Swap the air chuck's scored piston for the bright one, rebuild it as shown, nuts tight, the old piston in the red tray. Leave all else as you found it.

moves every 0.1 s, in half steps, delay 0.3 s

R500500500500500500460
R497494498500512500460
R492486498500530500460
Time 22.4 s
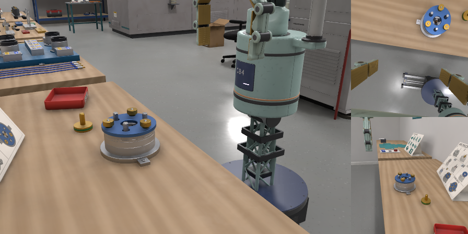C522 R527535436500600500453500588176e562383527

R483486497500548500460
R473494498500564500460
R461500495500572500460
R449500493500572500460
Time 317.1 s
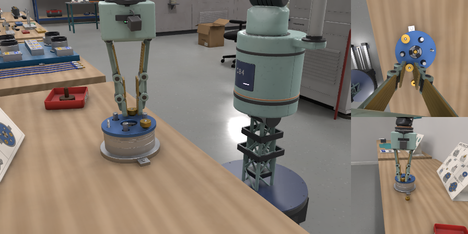C522 R473569449500600500401500488023e524406521

R500500500501578498500
R499500502500578500500
R499500502500578500500
R499500502500578500500
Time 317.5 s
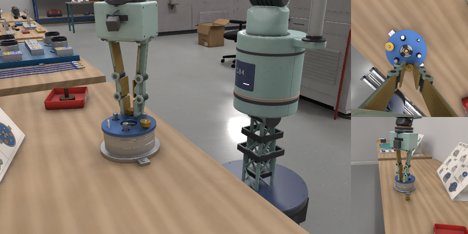C522 R473569449500600500411500546023e524407521

R500500500500578500500
R500500500500578500500
R500500500500578500500
R499500502500578500500
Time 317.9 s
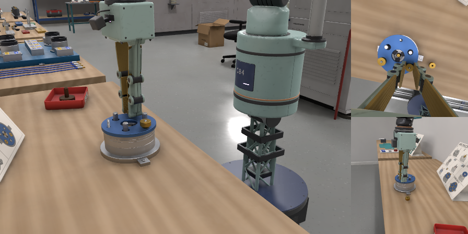C522 R473569449500600500454500589023e524407521

R500500500500578500500
R500500500500578500500
R500500500500578500500
R500500500500580500500
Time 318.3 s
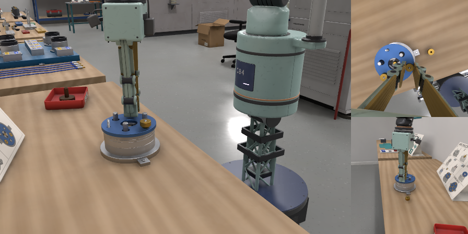C522 R473569449500600500513500599023e524407521

R500500500500580500500
R500500500500578500500
R500500500500578500500
R500500500500582500500
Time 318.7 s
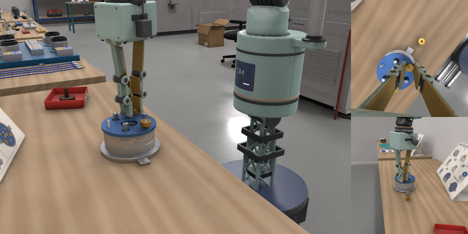C522 R473569449500600500567500574023e524407521

R500500500500480500500
hold
hold
hold
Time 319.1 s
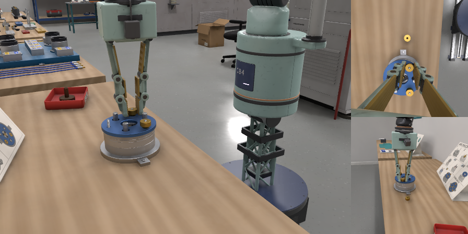C522 R473570449500600500595500532024e524407521

hold
R500500500500530500500
R500500500500562500500
R500500500500574500500
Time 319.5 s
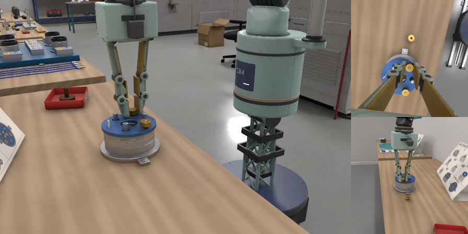C522 R473570449500600500589500546023e524407521

R500500500500570500500
R500500500500542500500
R500498500500514500500
hold
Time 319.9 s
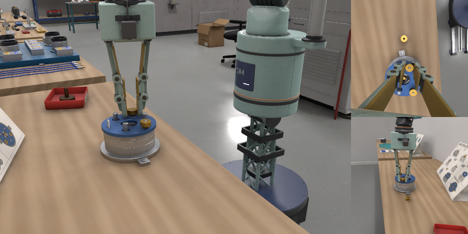C522 R473570449500600500599500512023e524407521

hold
hold
hold
R500496500
hold
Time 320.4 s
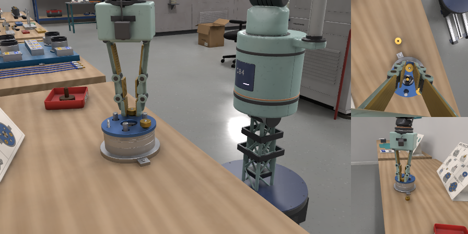C522 R473570449500600500600500493023e524407521

hold
R500494500500502500511
hold
hold
R500500500
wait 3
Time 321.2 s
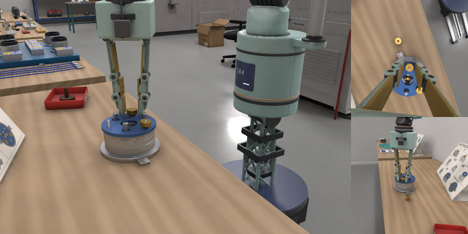C522 R473569449500600500600500493034e524406521

hold
hold
R500502500
hold
R500502500
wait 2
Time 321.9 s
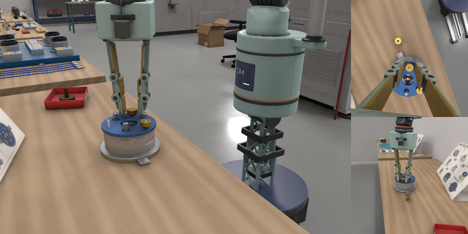C522 R473569449500600500600500492034e524407521

R500486500500478500500
R500472500500454500503
R499460502500438500500
R499460502500428500500
R496474507500422500500
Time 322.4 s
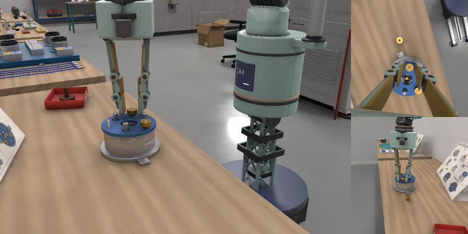C522 R473568449500600500600500504034e524406521

R492492514501422498500
R486502520501424498500
R482502526500424500500
R478500536500426500500
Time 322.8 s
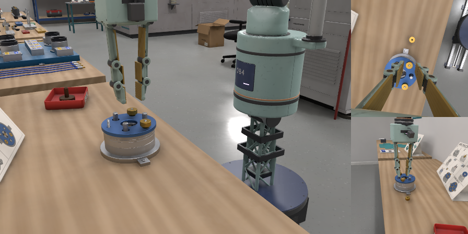C522 R472561450499600500586501550037e526402524

R475500541500430500500
R473504542500430500500
R473514542502426501500
R477536538502426501500
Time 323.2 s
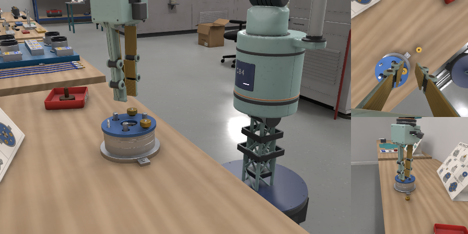C522 R468561457500600500538500592037e524401527

R481558533502426501500
R483566525502424501500
R491562515502424501500
R497544510500422500500
